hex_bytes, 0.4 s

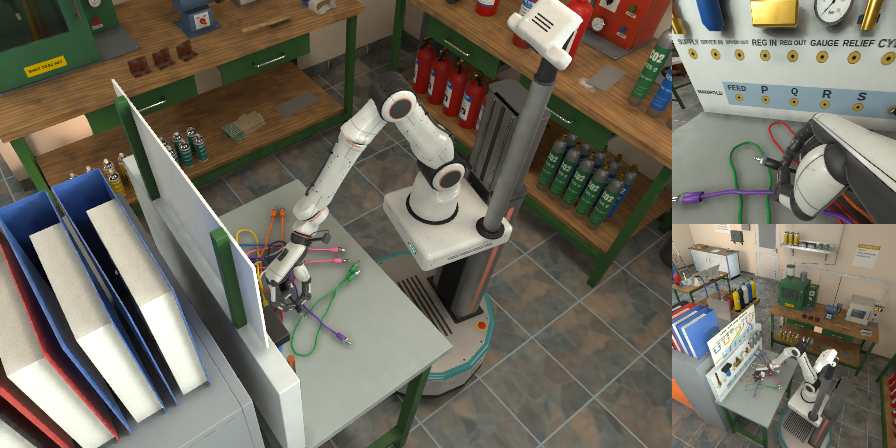R -97 1381 829, 26 83 -49, -88 -1 -48, 0, tips 25 57 154, 27 77 156, 9 64 88, -14 61 79, -31 60 72. Base. Camera 1409, 1 77 64, 100 -1 0

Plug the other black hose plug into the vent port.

81D8017DF800800800FFF800800800800800800800800800800800800800800800800800800
